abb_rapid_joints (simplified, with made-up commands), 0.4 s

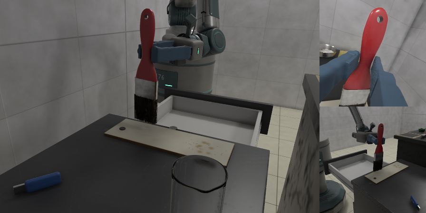R joints -41 48 108 55 -75 157, 669 292 205, 98 -19 -1, -19 -98 5, 27. Torso joints 19. Camera 1120 662 293, -76 -54 -36, -59 81 3
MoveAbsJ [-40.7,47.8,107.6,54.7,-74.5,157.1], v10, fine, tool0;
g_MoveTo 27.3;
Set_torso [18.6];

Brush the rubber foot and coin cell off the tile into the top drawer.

MoveAbsJ [-38.3,53.1,93.4,69.6,-74.8,147.2], v200, fine, tool0;
g_MoveTo 12.1;
